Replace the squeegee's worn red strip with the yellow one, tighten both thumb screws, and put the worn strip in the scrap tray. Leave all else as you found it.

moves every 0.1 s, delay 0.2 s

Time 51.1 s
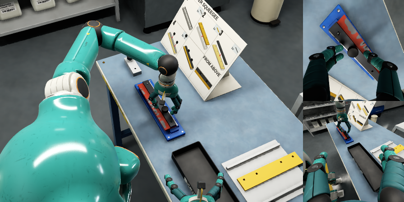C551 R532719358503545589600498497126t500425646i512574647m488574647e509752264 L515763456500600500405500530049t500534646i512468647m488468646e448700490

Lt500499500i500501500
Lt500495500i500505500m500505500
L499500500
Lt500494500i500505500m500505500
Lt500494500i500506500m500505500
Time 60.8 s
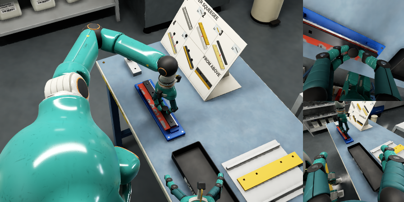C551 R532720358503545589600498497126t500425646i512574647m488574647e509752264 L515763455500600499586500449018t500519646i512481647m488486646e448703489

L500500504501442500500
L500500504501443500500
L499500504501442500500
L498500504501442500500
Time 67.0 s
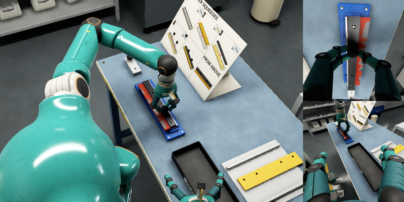C551 R532720358503545589600498497126t500425646i512574647m488574647e509752264 L514763456500600500421500439019t500519645i512481646m488485646e448697490

L501500500500443499500i500506498m500504499
L501499500501443499500i500506498
L502499501501443500500t500490496i500507498m500505498
L502500501501443500500e500509499
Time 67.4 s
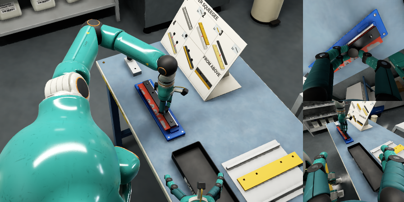C551 R532720358503545589600498497126t500425646i512574647m488574647e509752264 L514763455500600500495500400018t500519645i512481646m488485646e448699490

L502500502501443499500i500506498
L501500502501443499500
L501500503501443500500
L501500503501443500500
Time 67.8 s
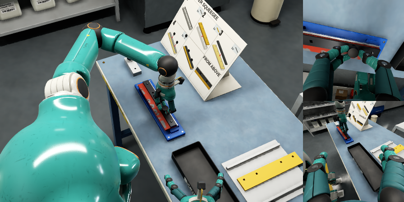C551 R532720358503545589600498497126t500425646i512574647m488574647e509752264 L515763455500600500573499432018t500519645i512481646m488486646e448702490

L501499503501442500500
L500499504501443500500
L500500504501443500500
L499500504501443500500
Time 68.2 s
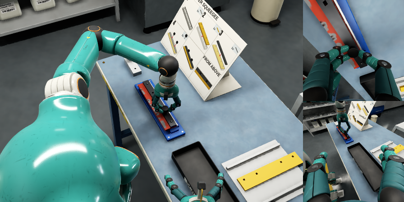C551 R532720358503545589600499497126t500425646i512574647m488574647e509752264 L515763455500600499599500511018t500519645i512481646m488485646e448705489

L499499504501443500500
L498499503501443500500
L498500503501442500500e498511497
L498500503501442500500
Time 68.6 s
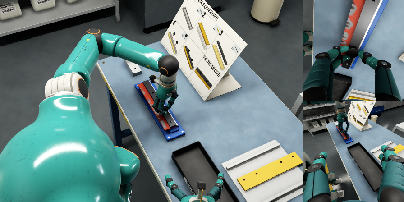C551 R532720358503545589600499497126t500425646i512574647m488574647e509752264 L516763456501600500555500583018t500518645i512481646m488485646e448709488

L498499502500443500500
L498499501500443500500
L498500501501443501500
L498500500501447501500
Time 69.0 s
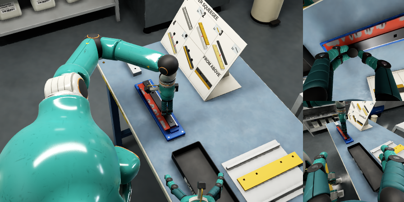C551 R532720358503545589600499497126t500425646i512574647m488574647e509752264 L515763456501600500472500596018t500518645i512480646m488485646e447713487

L498499500500468500500
L499499500500489500500
hold
hold
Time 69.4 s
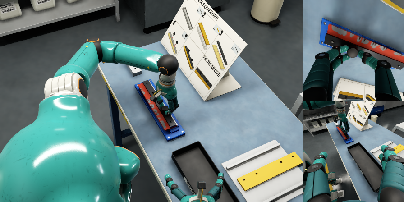C551 R532720358503545589600499497126t500425646i512574647m488574647e509752264 L515763456500600500428500570018t500518645i512480646m488485646e447716486

L499500499500501500500t500493498i500506499m500504499
L499500499500503500500t500498499i500502499m500501499
L499499499500505500500t500501500i500499500m500499500
L499500499500510500500t500502500i500498500m500498500
L500500500500528500500t500502500i500498500m500497500
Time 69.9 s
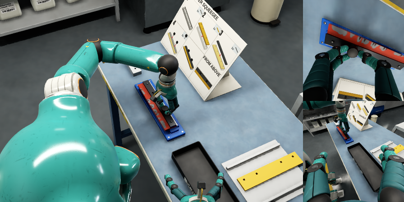C551 R532720358503545589600498497126t500425646i512574647m488574647e509752264 L515763456500600500429500571019t500518645i512480646m488484646e447716486

L500500500500548501500m500498500
L500500500500557501500
L500500500499557500500
L500500499499558500500i500501500
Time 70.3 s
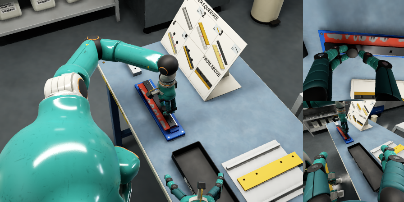C551 R532720358503545589600499497126t500425646i512574647m488574647e509752264 L515763456500600500475499597024t500521645i512478646m488481646e447712487

L500500500500558500500
L500499500500558500500
L500499500500558501500
L500500500500558501500e501496501
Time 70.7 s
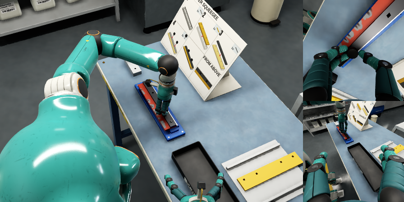C551 R532720358503545589600499497126t500425646i512574647m488574647e509752264 L515763456500600500559500580024t500521645i512478646m488481646e447707488

L500500500499558500500m500501500
L499500499499557500500
L500500499500558500500
L500500499500558500500
